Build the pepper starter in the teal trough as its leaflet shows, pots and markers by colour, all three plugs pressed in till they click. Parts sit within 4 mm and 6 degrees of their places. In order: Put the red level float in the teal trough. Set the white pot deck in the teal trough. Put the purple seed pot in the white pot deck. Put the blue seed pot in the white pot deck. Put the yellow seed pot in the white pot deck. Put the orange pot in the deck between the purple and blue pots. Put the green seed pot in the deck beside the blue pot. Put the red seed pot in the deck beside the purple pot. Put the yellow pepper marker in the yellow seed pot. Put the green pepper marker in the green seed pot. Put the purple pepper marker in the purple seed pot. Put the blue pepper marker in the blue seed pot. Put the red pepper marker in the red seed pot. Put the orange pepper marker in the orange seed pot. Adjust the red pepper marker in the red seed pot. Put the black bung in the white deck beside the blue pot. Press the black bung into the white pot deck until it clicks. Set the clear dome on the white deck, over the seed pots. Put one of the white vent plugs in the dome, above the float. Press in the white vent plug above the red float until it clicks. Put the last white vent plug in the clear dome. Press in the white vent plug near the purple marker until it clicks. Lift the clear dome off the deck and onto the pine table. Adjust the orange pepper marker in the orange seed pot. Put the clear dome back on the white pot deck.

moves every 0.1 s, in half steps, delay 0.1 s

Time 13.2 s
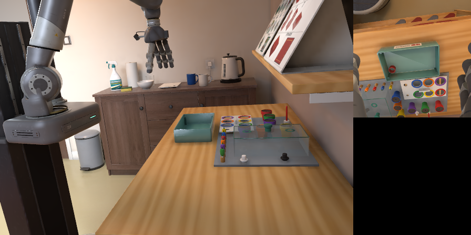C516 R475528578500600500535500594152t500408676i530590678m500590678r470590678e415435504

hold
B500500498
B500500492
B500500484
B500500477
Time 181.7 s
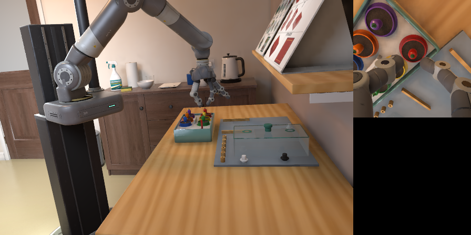C516 R526576585498600499587502550024t500475676i530625657m500522679r470623659e458457538

hold
R500510500
R498518499
R498526499
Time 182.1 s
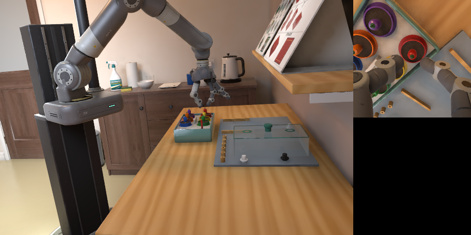C516 R526578585498600499587502549024t500475676i530625657m500522679r470623659e458457538

R500530500t500502499m500497499r500502498
R500528500m500498499r500503497
R500522500t500502500
Rt500501500
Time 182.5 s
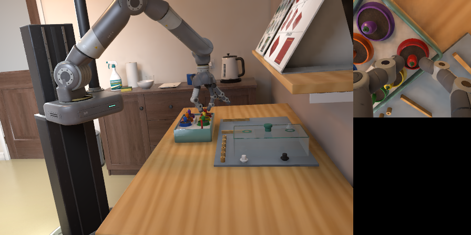C516 R526584585498600499587502549021t500476676i530625657m500520678r470622659e460459538

hold
hold
R498500499t500505500m500496500r500502498
hold
Rt500505500m500496500
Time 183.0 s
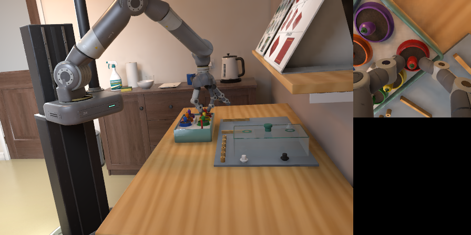C516 R526585585498600499587502549019t500478676i530625657m500520678r470622659e461460538

Rt500501500m500499500
Rt500502499i500497502m500496498r500501499
Ri500495504r500499501
Rt500503499i500493506m500494499r500498502
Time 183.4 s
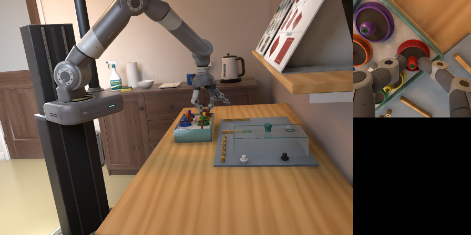C516 R526585585498600499587502549014t500480676i530624658m500518678r470621660e461460538

Ri500493506m500495499r500498502
Ri500492506r500498502
Ri500495504r500498502
hold
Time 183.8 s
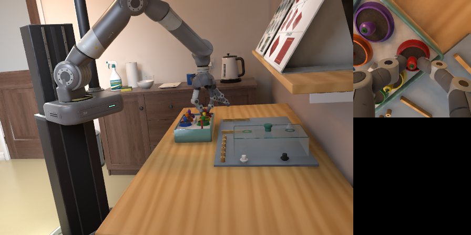C516 R526585585498600499587502549013t500480676i530616664m500517678r470618663e461460538

Ri500497502
R501500498502500501500i500499501
R501500498502500504500
R501500498502500504500
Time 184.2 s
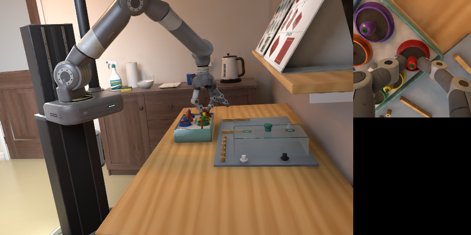C516 R526585585498600500587502549013t500480676i530612667m500517678r470616665e461460538

R503500500503500502500i500502498r500501499
R501500498503500502500
R502500497504500505500
Ri500498501
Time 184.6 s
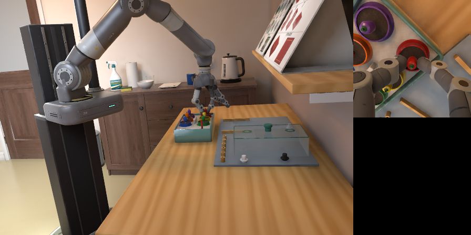C516 R526585585495600502587503550013t500480676i530614666m500517678r470614666e462461536

R501502498502500501500i500496503
R500500500502500501500
hold
hold
